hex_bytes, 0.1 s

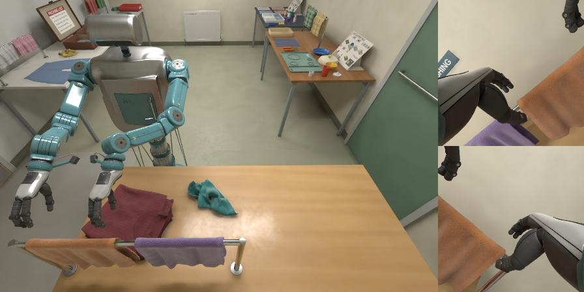R -566 596 278, 1 87 -50, 1 -50 -87, 65, tips 15 7 124, 21 87 125, 4 87 125. L -357 595 280, 0 90 -44, -1 44 90, 65, tips 15 -7 125, 21 -87 125, 4 -87 125. Base. Camera 1793, 0 72 70, 100 1 0

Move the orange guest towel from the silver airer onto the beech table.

80180F7F98008008005208008008008008008008008008007FF7F47F67F27FD7F5504800800800800800800800800800800800800
